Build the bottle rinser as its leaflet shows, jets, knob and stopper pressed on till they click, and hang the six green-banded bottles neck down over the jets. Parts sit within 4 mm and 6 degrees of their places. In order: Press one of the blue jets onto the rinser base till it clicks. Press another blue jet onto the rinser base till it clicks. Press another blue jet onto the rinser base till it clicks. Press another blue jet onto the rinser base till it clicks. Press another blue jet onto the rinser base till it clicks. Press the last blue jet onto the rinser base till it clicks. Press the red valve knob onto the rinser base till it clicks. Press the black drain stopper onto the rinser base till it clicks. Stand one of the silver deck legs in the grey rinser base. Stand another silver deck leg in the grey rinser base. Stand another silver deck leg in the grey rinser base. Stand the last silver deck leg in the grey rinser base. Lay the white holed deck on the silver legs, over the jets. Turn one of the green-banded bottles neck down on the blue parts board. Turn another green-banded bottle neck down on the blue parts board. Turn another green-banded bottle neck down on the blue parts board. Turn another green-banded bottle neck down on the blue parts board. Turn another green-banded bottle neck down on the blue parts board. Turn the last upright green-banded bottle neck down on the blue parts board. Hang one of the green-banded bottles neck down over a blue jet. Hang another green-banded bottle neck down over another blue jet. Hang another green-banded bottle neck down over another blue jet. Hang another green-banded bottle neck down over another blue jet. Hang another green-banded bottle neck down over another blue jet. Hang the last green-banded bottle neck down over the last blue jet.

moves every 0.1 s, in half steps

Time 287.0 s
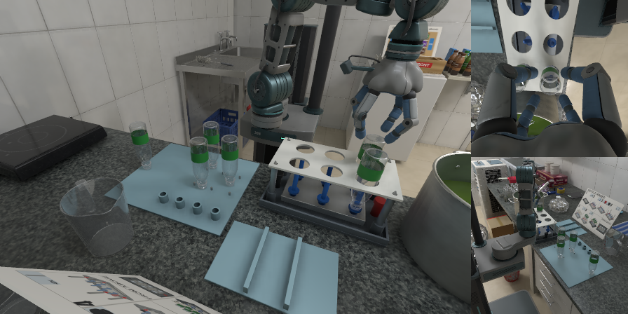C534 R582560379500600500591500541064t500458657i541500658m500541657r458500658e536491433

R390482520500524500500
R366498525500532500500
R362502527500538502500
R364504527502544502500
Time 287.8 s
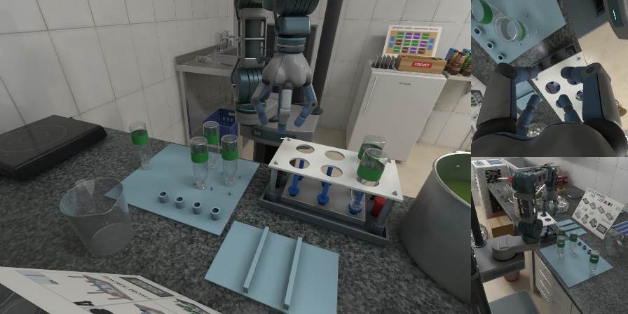C534 R525560389501600499598499482064t500458657i542500658m500541657r458500658e511490459

R366504525500542502500
R376504523502534502500
R390506520502526502500
R419522514500516502500
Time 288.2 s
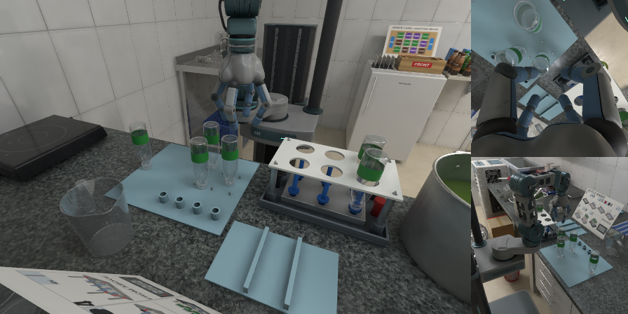C534 R501562394501600500592499460064t500458657i542500658m500541657r458500658e507490465

R447538509
R474538505500502502500
R492528501
R502516500
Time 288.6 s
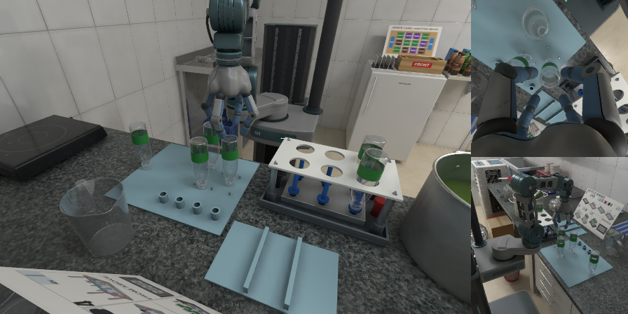C534 R496569395500600500591500458064t500458657i542500658m500541657r458500658e506490465

R502508500
hold
hold
hold
R502514500
